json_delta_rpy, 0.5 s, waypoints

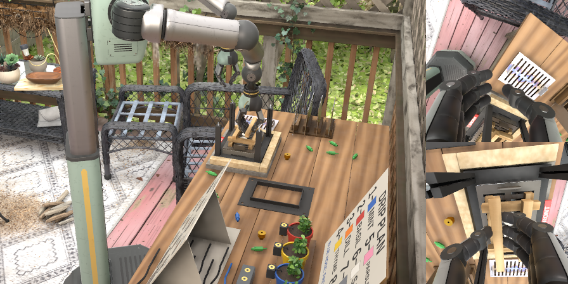R 533 -11 143, 4 6 -100, -88 48 0, 12, tips 0 -15 145, 23 14 146, 0 15 146, -23 14 146. L 529 352 193, 1 -1 -100, 100 -3 1, 15, tips 0 17 145, 23 -16 147, 0 -16 147, -23 -16 147. Base. Camera -48 -1870 1113, 20 86 -47, 98 -22 2

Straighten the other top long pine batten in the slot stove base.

{"right": {"position": {"x": 4.2, "y": 11.9, "z": 2.8}, "rotation": {"roll": 0.5, "pitch": -0.1, "yaw": 0.2}, "grip": 0.00, "thumb": {"thumb_x": 0.0, "thumb_y": 8.3, "thumb_z": -3.2}, "index": {"index_x": 0.0, "index_y": -5.0, "index_z": -1.9}, "middle": {"middle_x": 0.0, "middle_y": -4.1, "middle_z": -1.0}, "ring": {"ring_x": 0.0, "ring_y": -5.0, "ring_z": -1.9}}, "left": {"position": {"x": 0.0, "y": 1.1, "z": -0.4}, "rotation": {"roll": -0.1, "pitch": 0.0, "yaw": 0.0}, "grip": 0.13, "thumb": {"thumb_x": 0.0, "thumb_y": 0.6, "thumb_z": -0.2}, "index": {"index_x": 0.0, "index_y": -0.5, "index_z": -0.4}, "middle": {"middle_x": 0.0, "middle_y": -0.3, "middle_z": -0.3}, "ring": {"ring_x": 0.0, "ring_y": -0.5, "ring_z": -0.4}}, "base": {"forward": -0.1, "left": 0.0, "turn_left": 0.0}}
